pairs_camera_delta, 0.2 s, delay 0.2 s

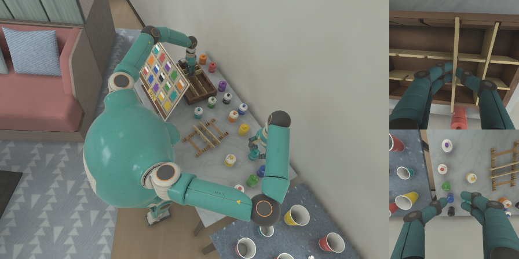R 267 95 984, -9 53 84, -48 -77 43, 25, tips 0 -21 145, 12 20 147, -12 20 147. L -36 -374 1545, -7 58 81, -46 -74 49, 0, tips 0 9 144, 12 -7 146, -12 -7 146. Base. Camera 1970, 9 -52 -85

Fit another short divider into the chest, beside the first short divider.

R: position x=+0 y=+0 z=+0 thumb thumb_x=+0 thumb_y=-1 thumb_z=-1 index index_x=+0 index_y=+0 index_z=+0 middle middle_x=+0 middle_y=+0 middle_z=+0 | L: position x=-2 y=+10 z=+17 rotation rx=-0.1 ry=-0.3 rz=+0.2 thumb thumb_x=+0 thumb_y=-6 thumb_z=-3 index index_x=+0 index_y=+5 index_z=-2 middle middle_x=+0 middle_y=+5 middle_z=-2 | base forward=+0 left=+0 turn_left=+0.0
